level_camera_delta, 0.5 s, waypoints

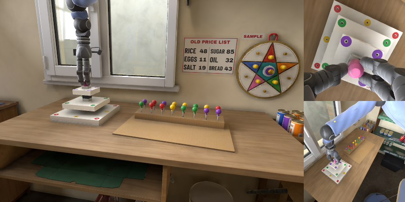R -327 163 957, -1 100 -1, 13 -1 -99, 18, tips 0 -21 175, 15 19 177, -15 19 177. Base. Camera 1196, 1 26 96, 100 -2 0

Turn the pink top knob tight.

R502501500499576499485t500518493i500486495m500486495 B500500500
